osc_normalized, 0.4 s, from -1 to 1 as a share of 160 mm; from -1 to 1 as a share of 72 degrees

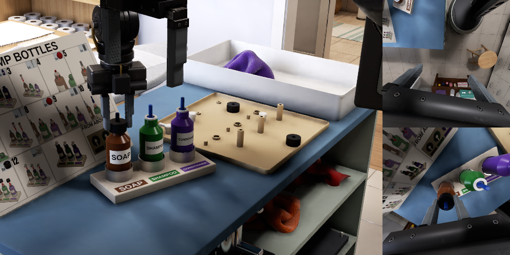R 601 9 150, 0 0 -100, -76 -65 0, 35. L 388 359 405, 0 0 -100, -91 42 0, 110. Base. Camera 80 1046 650, 30 -86 -40, -94 -34 3

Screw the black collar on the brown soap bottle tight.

[-0.002, 0.000, 0.000, 0.001, -0.002, -0.581, 1.00, 0.000, 0.000, 0.000, 0.000, 0.000, 0.000, -1.00, 0.000, 0.000, 0.000]
